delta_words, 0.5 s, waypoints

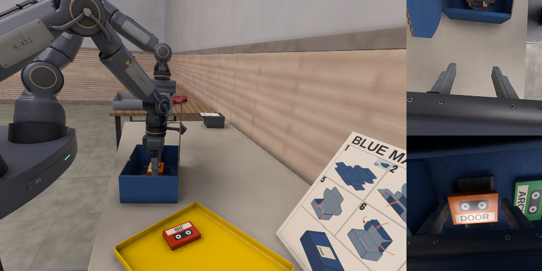R -142 367 714, 0 100 0, 8 0 -100, 87. L -158 205 894, 1 98 -21, -100 -1 -8, 58. Base. Camera 397, 2 32 95, 100 -6 0

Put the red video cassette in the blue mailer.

R left 2 up 88 near 6 tipaway 0 L right 0 B500500500
